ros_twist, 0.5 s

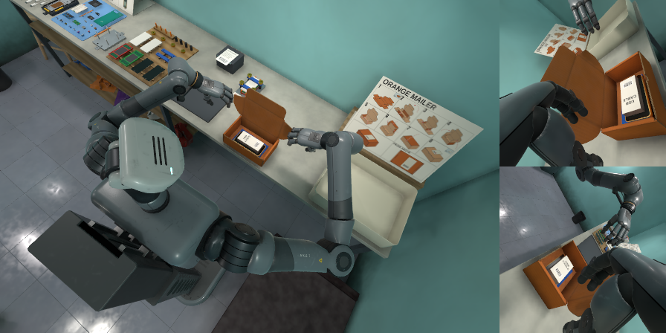R 559 -200 1003, 30 19 -94, -21 97 13, 57, tips 17 10 124, 27 83 125, 6 84 125, -16 84 121. L 543 185 993, 28 -7 -96, -45 87 -19, 59, tips 17 -10 124, 27 -85 125, 6 -85 125, -16 -86 121. Base. Camera 4 -237 1775, 41 17 -89, 55 -83 10

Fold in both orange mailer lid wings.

right_twist: {linear: {x: 0.033, y: 0.031, z: -0.023}, angular: {x: -0.11, y: 0.01, z: 0.49}}
right_gripper: {position: 0.058}
right_thumb: {thumb_x: 0.000, thumb_y: 0.000, thumb_z: 0.000}
right_index: {index_x: 0.000, index_y: 0.000, index_z: 0.000}
right_middle: {middle_x: 0.000, middle_y: 0.000, middle_z: 0.000}
right_ring: {ring_x: 0.000, ring_y: 0.000, ring_z: 0.000}
left_twist: {linear: {x: 0.029, y: 0.075, z: 0.020}, angular: {x: 0.11, y: -0.18, z: -1.06}}
left_gripper: {position: 0.059}
left_thumb: {thumb_x: 0.000, thumb_y: 0.002, thumb_z: 0.000}
left_index: {index_x: 0.000, index_y: 0.001, index_z: 0.000}
left_middle: {middle_x: 0.000, middle_y: 0.000, middle_z: 0.000}
left_ring: {ring_x: 0.000, ring_y: 0.000, ring_z: 0.000}
cmd_vel: {linear: {x: 0.000, y: 0.000}, angular: {z: 0.000}}
